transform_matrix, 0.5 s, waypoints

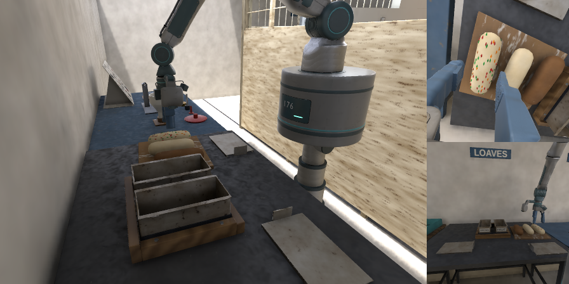R 600 -186 103, 1 6 -100, 18 98 6, 63. Base. Camera 909 666 414, -46 -80 -39, -86 51 -2
matrix: -0.984 0.181 0.008 0.600 0.181 0.981 0.064 -0.186 0.004 0.065 -0.998 0.103; gripper: 0.063
base: 0.000 0.000 0.000

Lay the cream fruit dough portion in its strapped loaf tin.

matrix: -0.982 0.189 0.008 0.601 0.189 0.980 0.065 -0.186 0.004 0.065 -0.998 0.050
